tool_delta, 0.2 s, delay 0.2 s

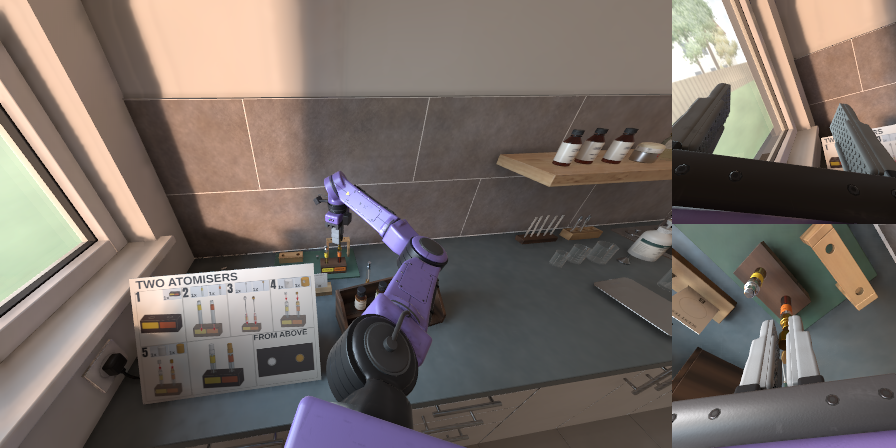R 6 490 661, 0 100 0, 44 0 90, 12. L -321 55 -150, -29 -23 93, 78 50 37, 94. Base. Head -75 33. Camera 648, 0 54 84, 100 0 0

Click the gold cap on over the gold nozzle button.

R500502508500500500496 L500500500500500500500 B500500500
